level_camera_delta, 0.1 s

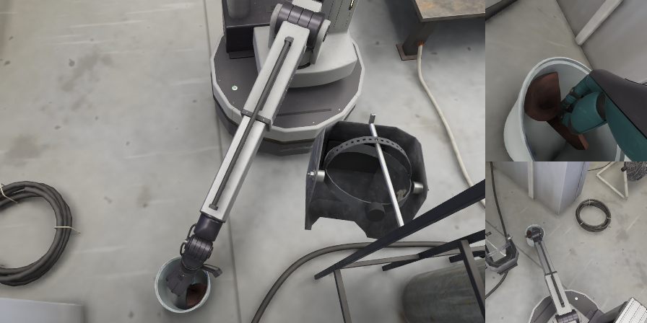R -181 1316 99, 1 100 0, -65 0 -76, 0, tips 15 43 121, 21 57 122, 5 53 124, -12 48 120, -28 50 106. Camera 1433, 1 92 39, 100 -1 0

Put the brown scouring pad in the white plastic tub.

R500530500t502515493i499487495m500493497r500500500
